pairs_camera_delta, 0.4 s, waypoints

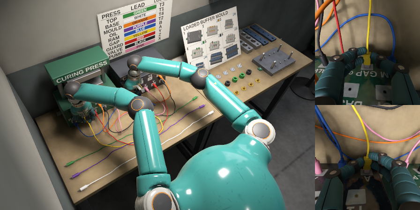R -132 -35 1268, -14 65 75, -74 43 -51, 8, tips 0 -14 144, 12 10 146, -12 13 146. L -338 70 1173, -2 55 83, -86 42 -30, 8, tips 0 13 144, 12 -9 146, -12 -14 146. Base. Camera 1025, 5 -62 -78

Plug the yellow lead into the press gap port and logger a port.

R: position x=-2 y=-3 z=+2 rotation rx=+0.1 ry=+0.0 rz=+0.1 grip=-8 thumb thumb_x=+0 thumb_y=+16 thumb_z=-8 index index_x=+0 index_y=-12 index_z=-5 middle middle_x=+0 middle_y=-13 middle_z=-6 | L: position x=-2 y=-3 z=+1 rotation rx=+0.2 ry=-0.1 rz=+0.0 grip=-8 thumb thumb_x=+0 thumb_y=-17 thumb_z=-9 index index_x=+0 index_y=+14 index_z=-6 middle middle_x=+0 middle_y=+13 middle_z=-6 | base forward=+0 left=+0 turn_left=+0.0
